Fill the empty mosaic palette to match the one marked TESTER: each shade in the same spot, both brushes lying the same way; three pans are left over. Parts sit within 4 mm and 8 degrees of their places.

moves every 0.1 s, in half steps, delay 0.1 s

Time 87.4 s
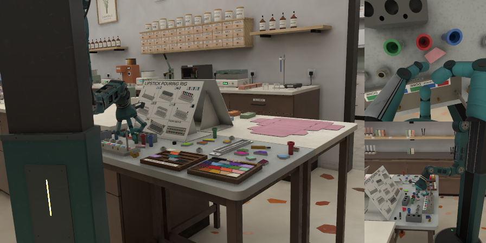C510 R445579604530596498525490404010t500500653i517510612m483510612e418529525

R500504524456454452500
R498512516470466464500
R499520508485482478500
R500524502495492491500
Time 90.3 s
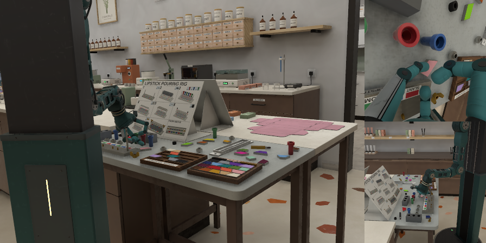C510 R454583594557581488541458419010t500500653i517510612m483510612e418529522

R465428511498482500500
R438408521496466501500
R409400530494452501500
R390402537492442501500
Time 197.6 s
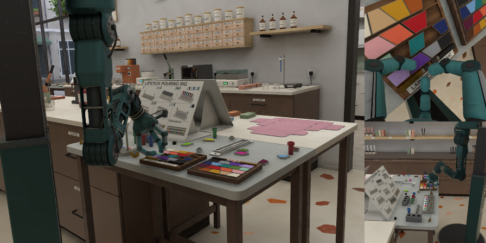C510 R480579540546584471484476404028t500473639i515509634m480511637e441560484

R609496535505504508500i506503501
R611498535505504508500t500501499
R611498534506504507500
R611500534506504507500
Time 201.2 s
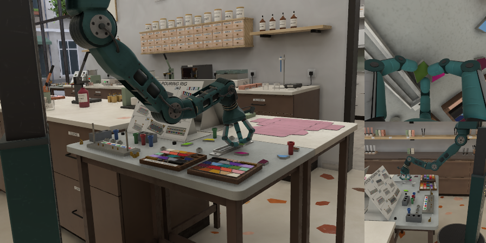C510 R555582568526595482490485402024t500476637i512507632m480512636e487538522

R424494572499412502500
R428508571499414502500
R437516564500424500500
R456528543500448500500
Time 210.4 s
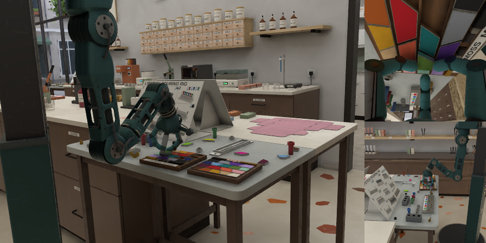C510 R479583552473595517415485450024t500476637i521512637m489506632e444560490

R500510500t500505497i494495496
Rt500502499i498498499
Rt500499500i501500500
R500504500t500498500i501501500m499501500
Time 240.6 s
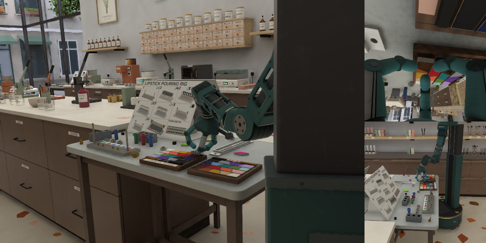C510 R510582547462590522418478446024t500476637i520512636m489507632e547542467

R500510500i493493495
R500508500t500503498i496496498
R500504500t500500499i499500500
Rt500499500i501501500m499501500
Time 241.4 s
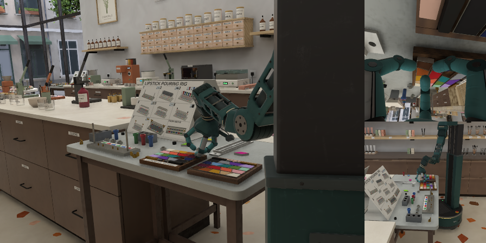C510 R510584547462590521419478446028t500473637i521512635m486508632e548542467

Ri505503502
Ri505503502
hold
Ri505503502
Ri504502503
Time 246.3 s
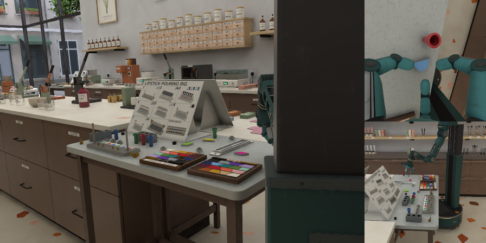C510 R590579540541591493532478408042t500470637i525515637m475514636e572547466

R508536490501518496500
hold
hold
hold
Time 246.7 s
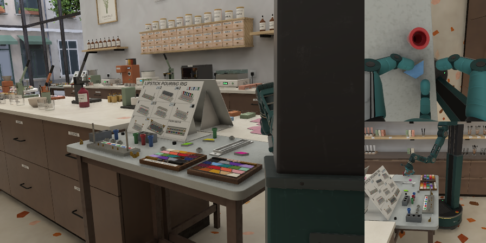C510 R592585538542590489520478405042t500470637i525515637m475514636e571548464

R500506500500502500500
R500514502500504500500
R500514502
R500512500t500504500i497498500m502499501
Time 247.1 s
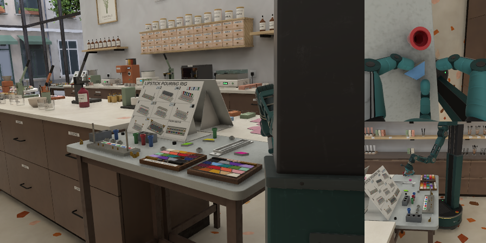C510 R592587538542590488519478404042t500470637i525515637m475514636e571548464

Rt500506500i495497500m504498501
R500502500m504497500
Rt500504500i495497500m505497500
Rt500503500i496498500m505497500
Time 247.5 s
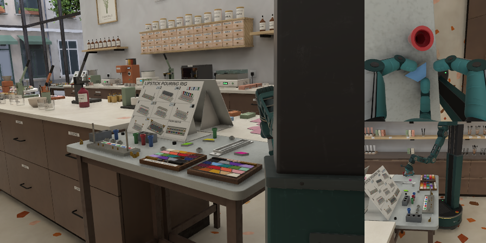C510 R592588538542590488519478404031t500476637i520512637m479512637e571548464

Rt500499499i499500499m501499499
Rt500501498i498499498m504498497
Rt500504497i495497496m507496495
R498496500t500506497i493496496m508496495
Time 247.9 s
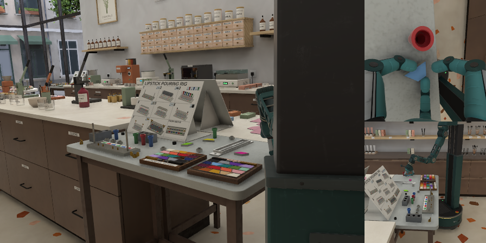C510 R592588538542590488519478404029t500475636i518510635m480511637e571548464

R492480502500494500500i495497497
R481462507500484500500t500508496i496498498m509495495
R457458516500464500500
R432464526500442500500i499499500
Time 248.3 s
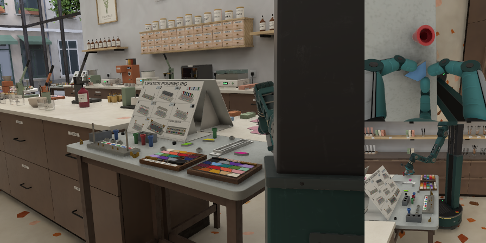C510 R589583539543590492527478406024t500475637i512507632m480511637e571548465

R413478531500426500500
R405492533500418500500
R402500529498416500500
R402500527498416500500
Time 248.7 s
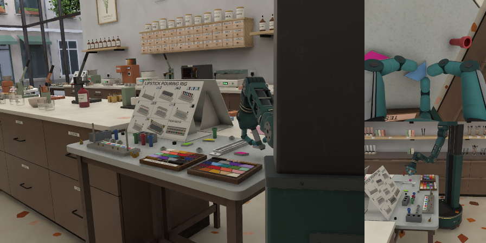C510 R567579547540590519578478441023t500476637i511506632m480512637e566547465

R402500521500416500500
R403500515500414502500
R403502508499414502500
R404500504499416502500
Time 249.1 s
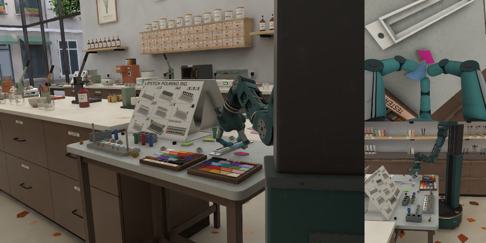C510 R548579551524590537597477492023t500476637i511506632m480512637e563546467

R404500496500416500500
R404500492500414500500
R404500486498414500500
R403500482500416502500
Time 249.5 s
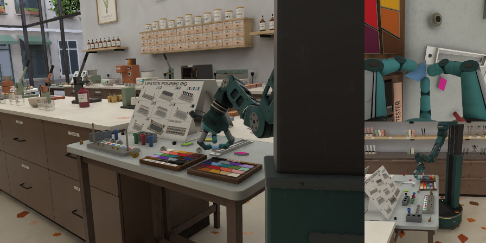C510 R526579550497590544582477552023t500476637i511506632m480512637e559542472

R402500476502416501500
R403500472504416501500
R409500470502420501500
R419504472500430500500
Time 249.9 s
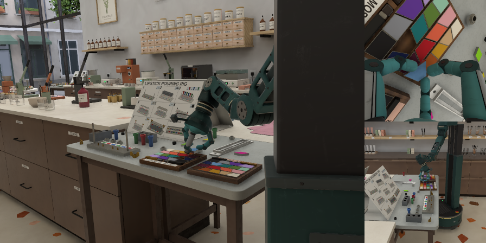C510 R501579544468589533530476592023t500476637i511506632m480512637e549532480

R442510481498450499500
R467516489495472497500
R487512497496488499500
hold
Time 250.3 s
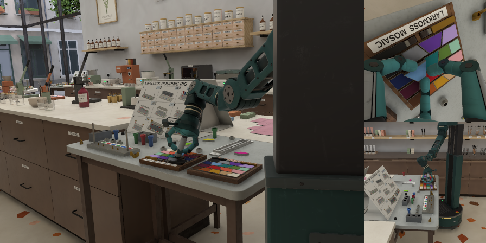C510 R493582541462590522505478597023t500476637i511506632m480512637e543523484

R502500500500500500500t500507496m509493494
hold
hold
R502500501500506500500
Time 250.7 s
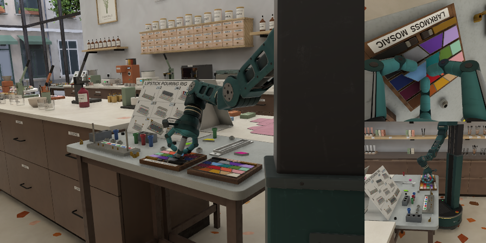C510 R493582540462590522505478597023t500476637i511506632m480512637e542522485

R504500501500510500500m509493494
R504502499500508500500m509493494
R502504500m509493494
R500508500m509493494
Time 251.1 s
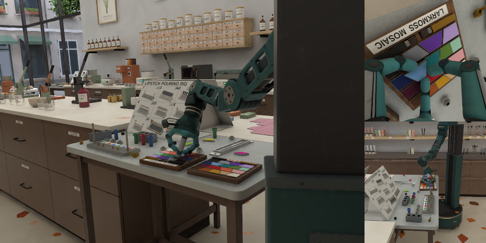C510 R493582541463590524510478597023t500476637i511506632m480512637e543524484

R500510502t500505497m507495496
R500508500t500502499m502498499
R500502500t500499500m499500500
Rt500498500i501501500m499501500
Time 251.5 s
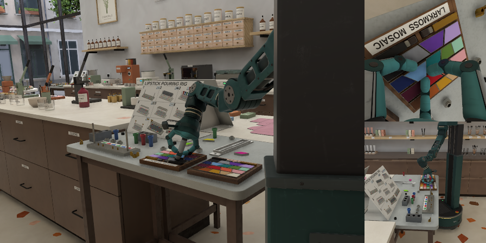C510 R493583541463590524510478597024t500476637i511506632m480512637e543524484

Rt500497500i502501500m498501500
Rt500497500i503502500m497502500
Rt500495500i504502500m495503500
Rt500495501m495503501
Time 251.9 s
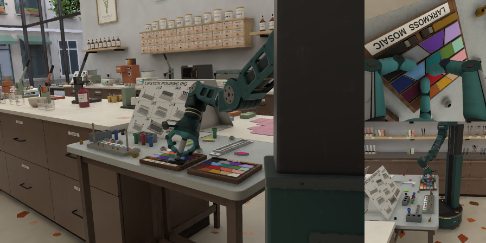C510 R493583541463590524510478597029t500473636i514508632m478513636e543524484

Rt500495501m495503501
hold
Rt500496501m496502501
Rt500497502m497502502
Rt500497502
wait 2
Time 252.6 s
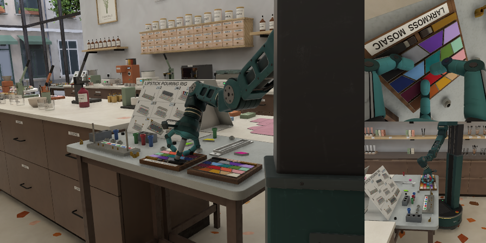C510 R493583541463590524510478597035t500469637i515509632m474515637e543524484

hold
hold
hold
Rm499501502
Rt500498502
Rm499500502
hold
hold
hold
Rt500499501m500500501
hold
hold
Rt500499500
Rm499500500
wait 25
R502502500
hold
hold
R499484496508502506500
R493460489516508515500t500495502i508505502m495503501
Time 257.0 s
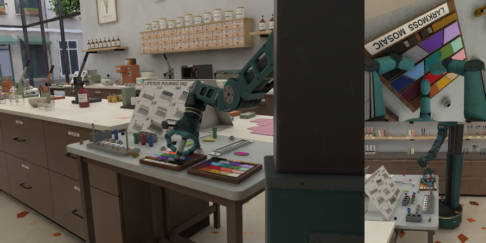C510 R493583541463590525510478597035t500469637i515509632m475515637e544526482

R473432472513522522500t500497500i511506503m497502499
R450414452504538526500t500499499i510506503
R447406434496556526500m500500499
R456406420489568525500i503502502
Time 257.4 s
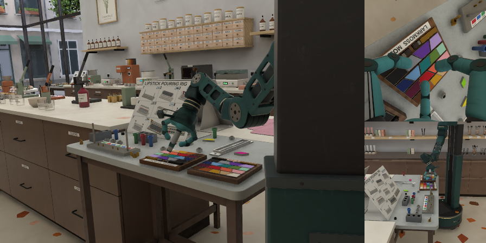C510 R487570536457582538529473592046t500466637i525514635m472516637e545536473

R486416413489574525500t500501500
R526430410493578522500
R551450420498570519500
R552474441504552516500
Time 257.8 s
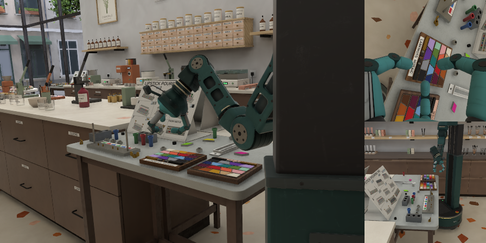C510 R487550516471578556580488559048t500468637i527516636m472516637e547549453

R537492465506532509500
R517498486503514503500
R504500499
hold
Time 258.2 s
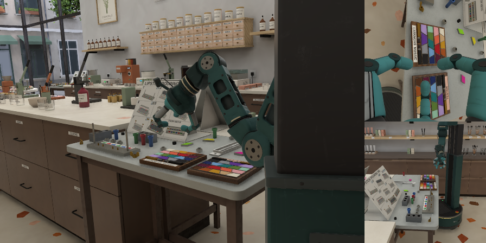C510 R493548510478575563591492541048t500468637i527516637m472516637e550553447

hold
hold
hold
hold
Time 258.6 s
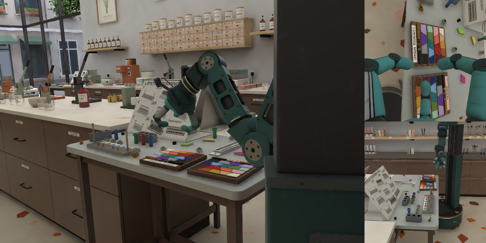C510 R494548510478575563591492541048t500468637i527516637m472516637e550553447

hold
hold
hold
hold
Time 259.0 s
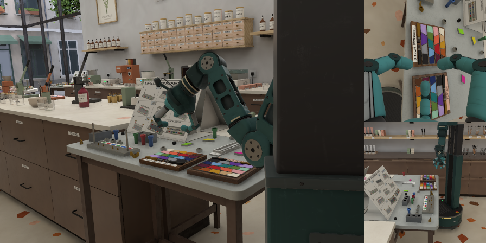C510 R493548510478575563591492542048t500468637i527516637m472516637e550553447

hold
hold
hold
hold
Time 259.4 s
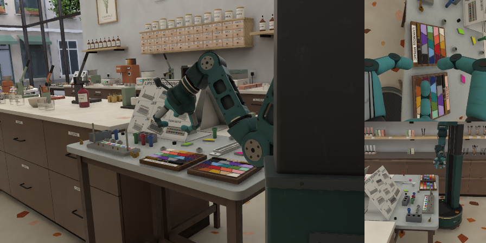C510 R493548510478575563591492542048t500468637i527516637m472516637e550553447

hold
hold
hold
hold
